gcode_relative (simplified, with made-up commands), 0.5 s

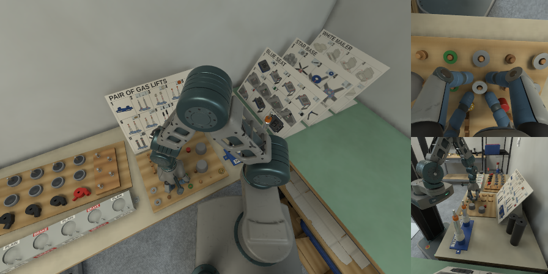R 279 304 27, 1 0 -100, 25 97 1, 38, tips 0 -28 158, 28 0 157, 0 28 158, -28 0 157. Base. Head 1 57. Camera 10 164 789, 55 1 -84, 2 -100 0

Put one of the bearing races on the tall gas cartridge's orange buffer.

G91 G1 X0.0 Y0.0 Z0.0 A0.0 B0.0 C0.0 S10.3
M100 (thumb) 0.0 7.5 0.0
M100 (index) -7.2 0.0 0.1
M100 (middle) 0.0 -7.3 0.1
M100 (ring) 7.2 0.0 0.0
